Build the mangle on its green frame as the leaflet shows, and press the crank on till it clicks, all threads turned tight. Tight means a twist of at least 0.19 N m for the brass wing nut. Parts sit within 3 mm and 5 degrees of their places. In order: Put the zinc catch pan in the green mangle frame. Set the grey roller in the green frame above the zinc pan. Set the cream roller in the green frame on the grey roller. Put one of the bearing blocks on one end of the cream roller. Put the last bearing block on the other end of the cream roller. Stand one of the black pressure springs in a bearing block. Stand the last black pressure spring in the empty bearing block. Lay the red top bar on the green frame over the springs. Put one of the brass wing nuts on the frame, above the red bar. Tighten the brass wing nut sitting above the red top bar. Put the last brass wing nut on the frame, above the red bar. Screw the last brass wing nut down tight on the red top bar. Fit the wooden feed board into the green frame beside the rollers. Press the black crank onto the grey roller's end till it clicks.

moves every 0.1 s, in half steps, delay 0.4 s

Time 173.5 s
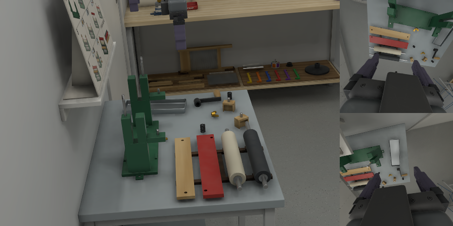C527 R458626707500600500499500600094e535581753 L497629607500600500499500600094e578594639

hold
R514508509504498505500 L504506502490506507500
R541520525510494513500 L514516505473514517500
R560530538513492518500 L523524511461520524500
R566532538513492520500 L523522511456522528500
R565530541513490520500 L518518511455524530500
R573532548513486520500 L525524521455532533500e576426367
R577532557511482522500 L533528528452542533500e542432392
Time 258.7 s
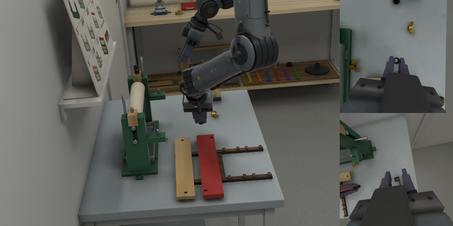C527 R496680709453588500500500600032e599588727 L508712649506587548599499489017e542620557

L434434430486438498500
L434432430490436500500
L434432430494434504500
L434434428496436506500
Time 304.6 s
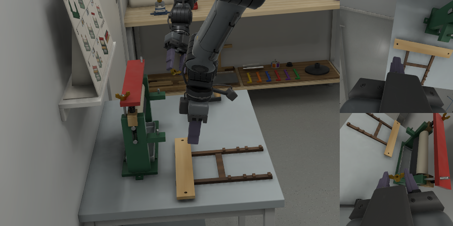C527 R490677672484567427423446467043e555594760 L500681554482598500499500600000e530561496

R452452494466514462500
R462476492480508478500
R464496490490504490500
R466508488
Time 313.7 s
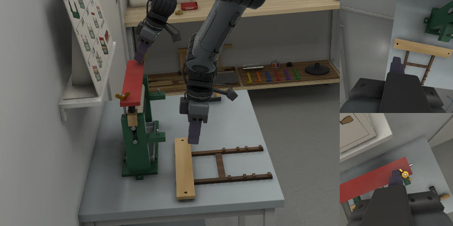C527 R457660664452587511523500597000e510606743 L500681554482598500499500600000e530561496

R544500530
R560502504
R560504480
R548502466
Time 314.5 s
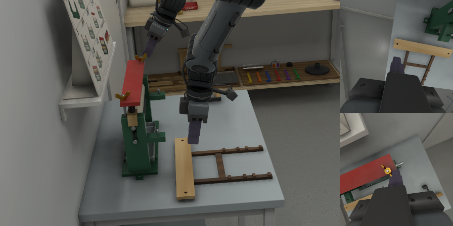C527 R467660673451587511522500597000e509598754 L500681554483598500499500600000e530561496

R444500492
R440500512
R448500530
R466500542
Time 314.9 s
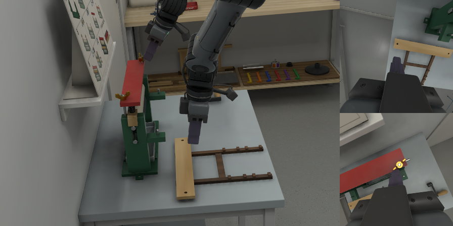C527 R466660663451587512522500597000e507603746 L500681554483598500499500600000e530561496

R494500548
R516500548
R534500538
R552500520
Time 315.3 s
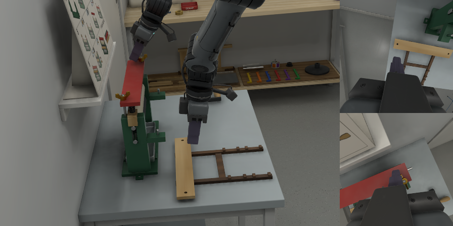C527 R454660667452587511522500597000e511606744 L500681554482598500499500600000e530561496

R560502494
R558502478e472496494
R536500462
R514500450
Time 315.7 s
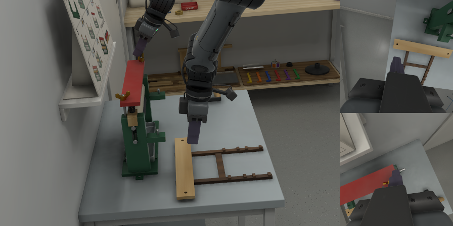C527 R459660675451587511523500597000e514601753 L500681555482598500499500600000e530561496

R492502452
R474502458
R454500478
R440498498
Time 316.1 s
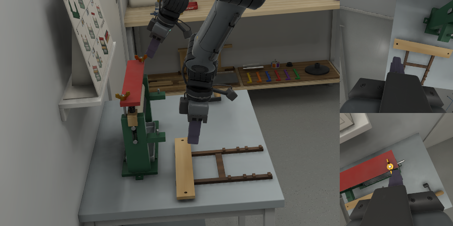C527 R469660670451586512523500597000e507599752 L500681554482598500499500600000e530562496

R442500522
R452500536
R478500544
R502500546
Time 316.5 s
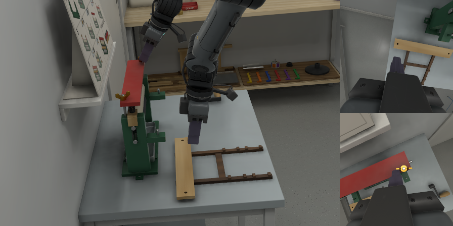C527 R462660663452587511522500597000e508605744 L500681554482598500499500600000e530562496

R522500544
R540500538
R556502512
R558502490
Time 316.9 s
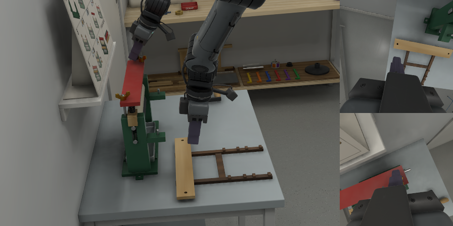C527 R454660668452587511522500597000e513605747 L500681554482598500499500600000e530562496

R538502488
R512500496
hold
hold
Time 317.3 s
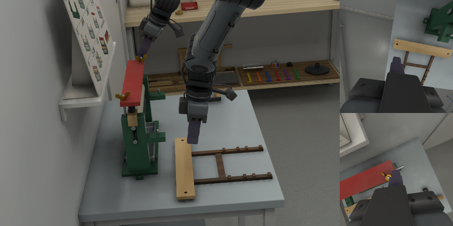C527 R462660675451586511523500597000e511598755 L500681555482598500499500600000e530561496

R500500498
R502500494
R506500492
R508502490
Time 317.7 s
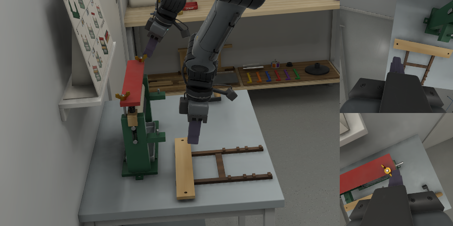C527 R467660674451587511522500597000e509597755 L500681554482598500499500600000e530562496

R510502488
R512502486
R512500484
R510500482
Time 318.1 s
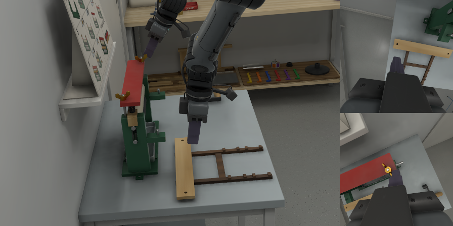C527 R467660673451586512523500597000e508597754 L500681554482598500499500600000e530562496

R510500480
R510500478
R510500474
R506500474
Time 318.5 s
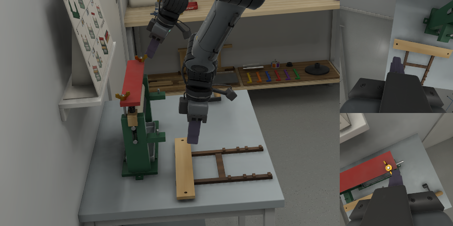C527 R468660672451586513523499597000e507598753 L500681555482598500499500600000e530562496

R504500472
R500500472
R498500472
R494500468
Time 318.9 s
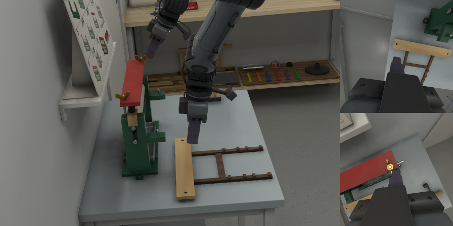C527 R468660671451586514524498597000e506599751 L500681555482598500499500600000e530562496

R490500466
R498500492498500500500
hold
hold
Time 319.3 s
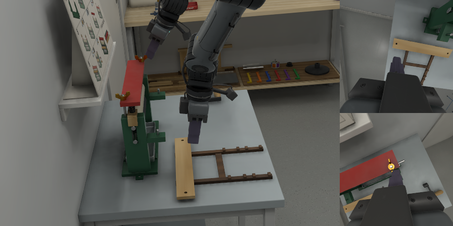C527 R468660670451586515524497597000e507601749 L500681555483598500499500600000e530562496

hold
hold
hold
R504496490
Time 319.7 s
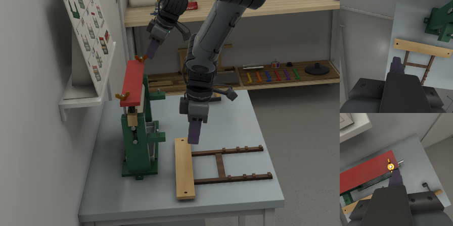C527 R468660670452586516525496597000e507601749 L500681555483598500499500600000e530561496

R510488494
R514474492
R512466492498498500500
R506476496
hold
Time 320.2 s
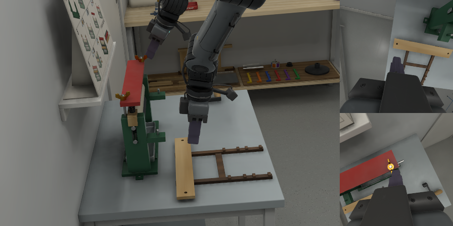C527 R468660670452586516525496597000e507601750 L500681555482598500499500600000e530562496

hold
hold
hold
hold
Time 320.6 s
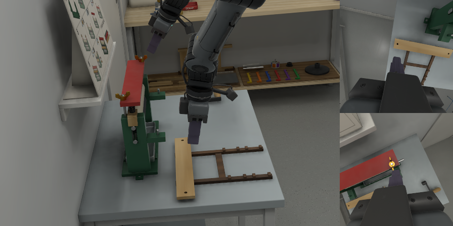C527 R471655669452586515524497597000e509601750 L500681554482598500499500600000e530561496

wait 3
R508494502 L496512510496522500540
R518492506500498498500 L492526520492544500540
R524506520500496494500 L490536528490560500540
R528524538498494490500 L488542532486572500540
R540542558496490486500 L488544534486576502540
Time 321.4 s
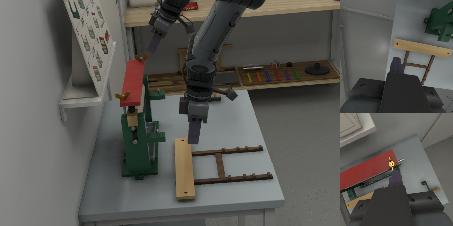C527 R471655669451586514524497597000e509601751 L500681554482598500501501600000e530562496

R550556578496486482500 L488544536486578502539
R556562586496484478500 L488544534486578500500e468544528
R556560588496484478500e594450554 L486544534486578500500e464542530
R558562588496484478500e566442546 L486544532484576500500e466540532
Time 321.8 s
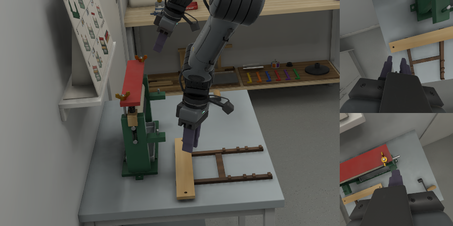C527 R477658675456589512520497598000e513598756 L497690561482598500548509587032e527571499

R554558584496486478500e528438540 L488542532486574500500e466536534
R544548572496488482500 L486536528488562502500e470528530
R536538554496490486500 L492526518490546502500e476522522
R524522528 L498514508494526500500
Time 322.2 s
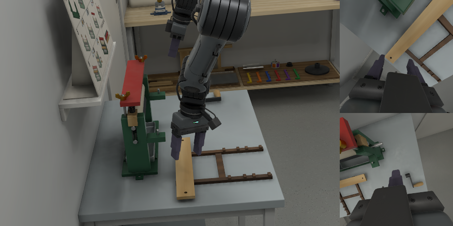C527 R487669692468595506510497600000e529586770 L495698567481598500585516550064e520581505

hold
R498500500500500498500
R498500500
hold
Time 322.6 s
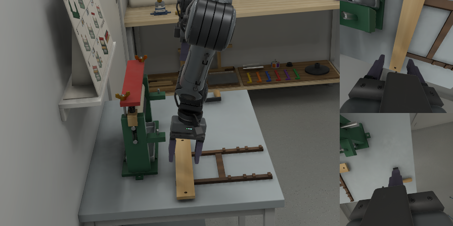C527 R497680708481598500499500600000e533575777 L492707573481598500598519504064e514587512

hold
hold
hold
L500520518
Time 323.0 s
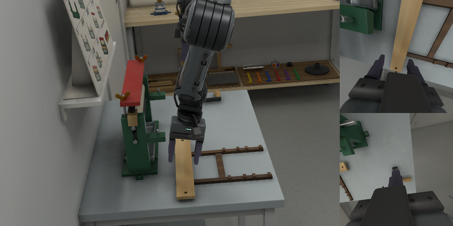C527 R498681709483598500499500600000e533575777 L492707574481598499598519501064e513588512

L502542534
L502550534
L500550518
L500552504
L500548502
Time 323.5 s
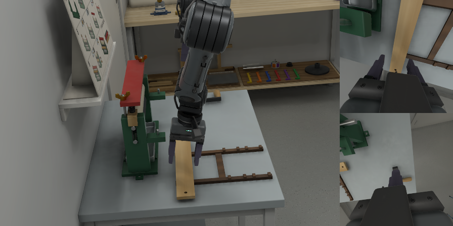C527 R498681709483598500499500600000e533575777 L492710576481598499598519501064e513589514

L500528502
L500508500
hold
L500500500500500500460
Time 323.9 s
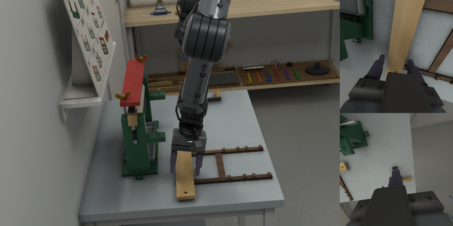C527 R498681709483598500499500600000e533575777 L492720579481598499598519501064e512597522

L500500500502500500460
L500500500502500500460
L500500498500500500500
L500500500
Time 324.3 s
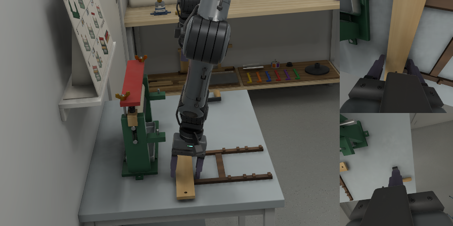C527 R498681709483598500499500600000e533575777 L492724579481598499598519501064e512599524

L500500502500500500460
L500500500500500500490
L500500500500500500490
L500500500500500500490
